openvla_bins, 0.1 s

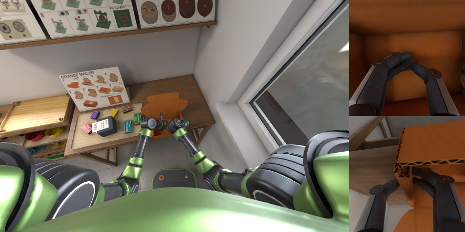R 67 59 909, -1 6 100, -98 18 -2, 3, tips 0 -4 143, 12 16 142, -12 16 143. L -77 72 917, 3 12 99, 100 -5 -2, 0, tips 0 -1 142, 12 -2 144, -12 0 140. Base. Head -2 60. Camera 1666, 0 -50 -86

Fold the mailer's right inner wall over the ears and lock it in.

128 127 127 127 120 128 1 128 128 128 128 128 128 128 128 128 128 128 128 128 128 128 0 128 128 128 128 128 128 128 128 128 128 128 128 128 128
